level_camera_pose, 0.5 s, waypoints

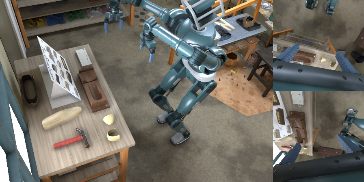R -75 1154 1476, -1 95 -30, 75 21 63, 110. L 131 1109 1214, 0 100 0, 44 0 -90, 110. Base. Camera 1476, 5 77 64, 100 -7 0
R481789619499595470575521563110 L533777554500600500544500410110 B500500500

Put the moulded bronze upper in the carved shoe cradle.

R469786622480597488595522522110
